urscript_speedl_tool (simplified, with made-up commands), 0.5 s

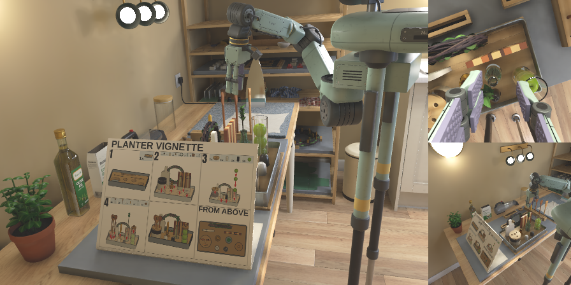R 58 290 1257, -10 99 12, 57 -4 82, 40. Base. Camera 625, -3 37 93, 100 7 0

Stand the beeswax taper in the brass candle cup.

speedl(in_tool([0.169, 0.115, 0.041, -0.07, -0.10, 0.65]), a=5)
rq_move(170)
set_base([0.000, 0.000, 0.000])
